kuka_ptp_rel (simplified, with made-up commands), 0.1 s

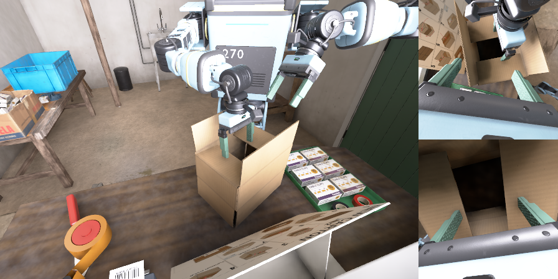R joints 92 4 -88 66 80 -80 6, 533 36 195, 9 11 -99, 83 -55 1, 110. L joints 114 53 -97 121 79 -57 13, 475 145 342, 45 -38 -81, -82 -53 -21, 100. Torso joints 504. Base. Camera 1035 69 586, -78 -20 -59, -24 97 -2

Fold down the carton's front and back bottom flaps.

L: PTP_REL {A1 0.32, A2 -1.87, A3 0.09, A4 -5.18, A5 3.96, A6 -2.80, A7 -11.46}
